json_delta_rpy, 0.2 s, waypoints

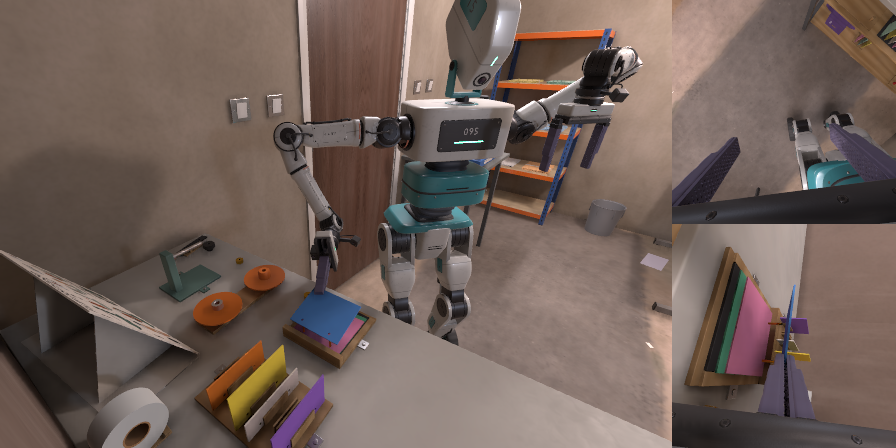R 393 -513 82, 92 -29 -24, 19 -20 96, 2. L 304 216 350, 0 0 -100, 0 -100 0, 128. Base. Camera 1025 -593 623, -87 17 -47, 19 98 0

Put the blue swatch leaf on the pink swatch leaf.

{"right": {"position": {"x": -0.3, "y": 0.8, "z": -8.9}, "rotation": {"roll": 0.0, "pitch": -0.1, "yaw": 0.0}, "grip": 0.00}, "left": {"position": {"x": 0.1, "y": 0.0, "z": 0.3}}, "base": {"forward": 0.1, "left": 0.0, "turn_left": 0.0}}
